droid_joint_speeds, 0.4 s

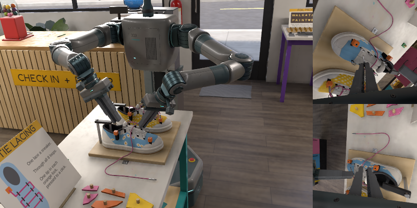R joints 91 6 -86 63 -72 73 -131, 698 131 997, -7 47 -88, 7 -88 -47, 12. L joints 79 52 -78 92 -67 73 -96, 630 215 949, -5 -59 -81, 76 -55 36, 5. Torso joints 677. Base. Camera 1606 741 1574, -82 -38 -43, -40 92 -6

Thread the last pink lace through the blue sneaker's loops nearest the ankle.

[-0.03, -0.02, -0.02, 0.01, -0.03, -0.04, 0.04, 0.91, -0.15, -0.32, 0.28, -0.51, 0.32, 0.47, -1.49, 1.00, 0.000, 0.000, 0.000, 0.000]
